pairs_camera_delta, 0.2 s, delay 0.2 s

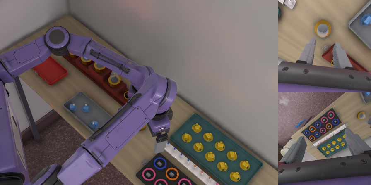R 39 123 1047, -4 60 80, -34 -76 55, 94. L 3 66 1468, -4 60 80, -97 -21 11, 43. Base. Camera 1323, 5 -60 -80

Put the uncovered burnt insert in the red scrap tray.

R: position x=+0 y=+0 z=+0 rotation rx=+0.0 ry=+0.0 rz=+0.0 | L: position x=-28 y=-86 z=+13 rotation rx=-0.7 ry=+10.4 rz=+14.4 grip=-11 | base forward=+0 left=+0 turn_left=+0.0
